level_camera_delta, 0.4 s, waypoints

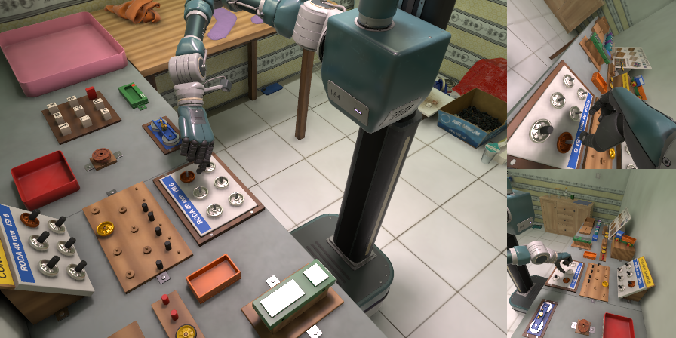R -145 675 683, -27 93 -23, 50 -7 -87, 21, tips 15 21 125, 15 72 126, 7 44 74, -10 41 64, -22 39 59. Base. Camera 765, 0 71 70, 100 0 0

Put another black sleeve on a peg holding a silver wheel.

R430525356500488501501t500500500i500500500m500500500r500500502l500500500 B500500500
